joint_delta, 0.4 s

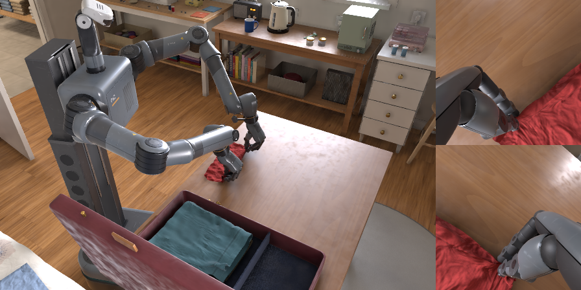R joints 77 40 -86 87 -114 64 -95, 534 5 37, -27 17 -95, 93 -21 -30, 0, tips 15 37 125, 24 51 125, 6 50 126, -13 47 121. L joints 89 58 -113 97 89 -39 38, 590 189 34, -36 9 -93, -87 33 37, 0, tips 16 -38 125, 24 -51 125, 6 -50 125, -13 -47 121. Torso joints 606. Base. Camera 727 -1081 1054, -17 77 -62, 98 20 -2

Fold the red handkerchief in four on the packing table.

R492493505415513466424501t504527490i499489495m500491496r500500500 L485431513405508526486501t503477491i499514495m500505497r500500500 T501
